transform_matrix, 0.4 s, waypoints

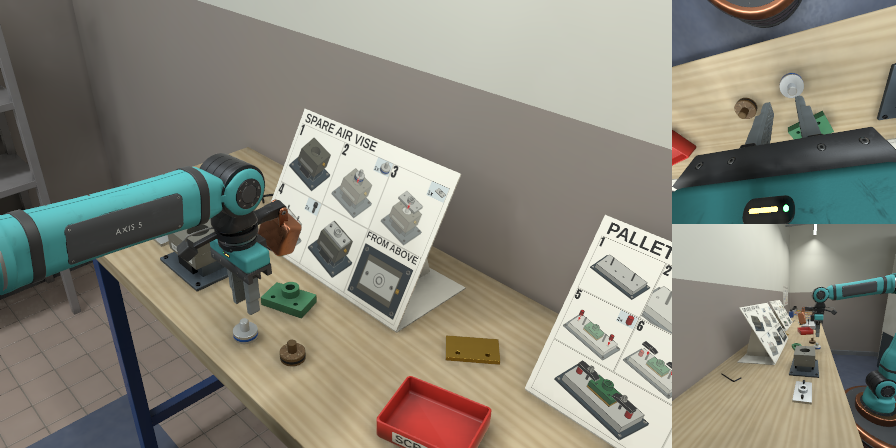R 471 1 968, 1 -1 -100, 9 100 -1, 32. Camera -73 -764 1678, 61 60 -52, 69 -72 -3
matrix: -0.996 0.088 0.006 0.471 0.088 0.996 -0.011 0.001 -0.007 -0.010 -1.000 0.968; gripper: 0.032

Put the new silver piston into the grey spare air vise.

matrix: -0.996 0.089 0.006 0.472 0.089 0.996 -0.003 0.014 -0.006 -0.002 -1.000 0.918
